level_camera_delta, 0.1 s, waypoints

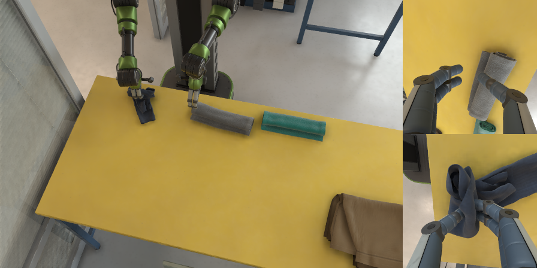R -337 1476 1018, 0 100 3, -3 3 -100, 5, tips 0 -10 145, 12 12 147, -12 13 147. L -73 1386 899, -9 93 -36, 22 37 90, 26, tips 0 22 146, 12 -20 147, -12 -21 147. Base. Camera 2328, -3 88 47, 100 3 0

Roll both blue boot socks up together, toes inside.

R500499501500500500538t500479500i500518500m500517500 L500500500500500500499t500500500i500500500m500500500 B500500500
